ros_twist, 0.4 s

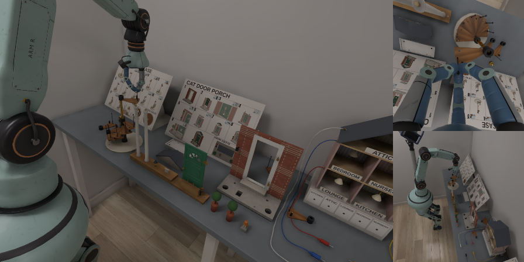R 418 92 1081, -2 3 -100, 25 97 2, 0, tips 0 -8 146, 6 4 146, -7 4 146. Base. Camera -152 -559 1418, 73 44 -52, 57 -82 10

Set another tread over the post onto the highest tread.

twist: {linear: {x: -0.002, y: 0.003, z: -0.042}, angular: {x: 0.00, y: 0.00, z: 0.00}}
gripper: {position: 0.000}
thumb: {thumb_x: 0.000, thumb_y: 0.000, thumb_z: 0.000}
index: {index_x: 0.001, index_y: -0.003, index_z: 0.001}
middle: {middle_x: -0.003, middle_y: -0.004, middle_z: 0.000}
cmd_vel: {linear: {x: 0.000, y: 0.000}, angular: {z: 0.000}}
